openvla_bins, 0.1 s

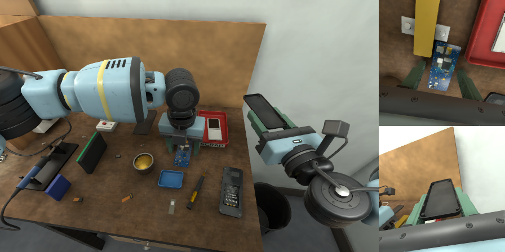R 181 -28 402, -21 -70 69, 98 -15 15, 52. L -18 71 492, 0 71 71, 99 11 -12, 64. Base. Head 8 45. Camera 411, 0 -71 -71

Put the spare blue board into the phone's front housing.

128 128 128 128 128 128 98 128 128 128 128 128 128 100 128 128 128 128 128
